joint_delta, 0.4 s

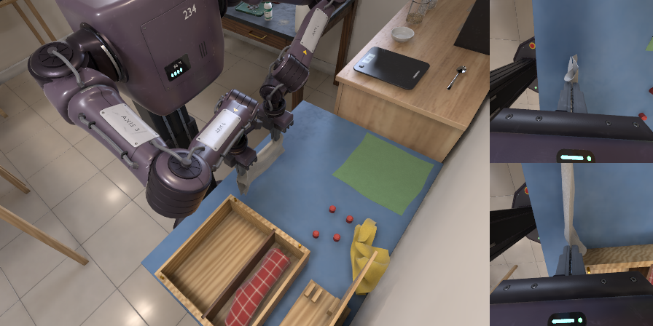R joints 75 5 -114 114 -72 -24 108, 231 10 137, -1 0 -100, 100 0 -1, 2. L joints 52 58 -93 132 -76 -39 70, 233 185 138, 0 1 -100, 100 0 0, 2. Torso joints 865. Base. Camera 647 -332 901, -45 39 -80, 75 65 -10

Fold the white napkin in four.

R500500500499500500499498 L500500500500500500500499 B500500500
